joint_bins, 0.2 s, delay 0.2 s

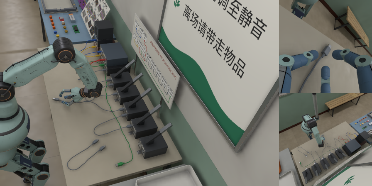R joints 2 45 104 -154 -76 71, 285 97 50, -70 44 -56, 22 88 42, 31, tips 0 -24 146, 20 11 146, -20 12 146. Torso joints 258. Base. Camera 129 -1200 1358, 34 64 -69, 93 -35 13

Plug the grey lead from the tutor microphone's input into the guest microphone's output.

128 128 128 128 128 128 56 128 128 128 128 128 128 128 128 128 128 128 128 128
